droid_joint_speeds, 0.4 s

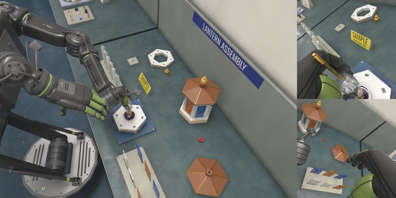R joints 1 127 22 123 107 -60 46, 399 -286 1201, 0 0 -100, 100 0 0, 96, tips 15 -12 123, 21 106 124, 4 106 125, -13 107 122, -28 104 102. L joints 76 -17 -92 52 53 -114 158, 512 -55 905, 22 0 -97, -2 -100 -1, 28, tips 15 -24 125, 24 -66 126, 5 -67 125, -10 -43 56, -22 -42 51. Torso joints 444. Base. Camera 547 -664 1731, 6 60 -80, 100 -10 0

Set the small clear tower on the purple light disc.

[0.00, 0.00, 0.00, 0.00, 0.00, 0.00, 0.00, 0.00, 0.000, 0.000, 0.000, 0.000, 0.000, 0.000, 0.000, 0.000, 0.000, 0.000, 0.000, 0.000, 0.000, 0.000, 0.000, -0.02, 0.00, -0.01, -0.01, -0.01, 0.01, 0.00, 0.86, 0.000, 0.000, 0.000, 0.000, 0.000, 0.000, 0.000, 0.000, 0.000, 0.000, 0.000, 0.000, 0.000, 0.000, 0.000, 0.000, 0.000, 0.000, 0.000]
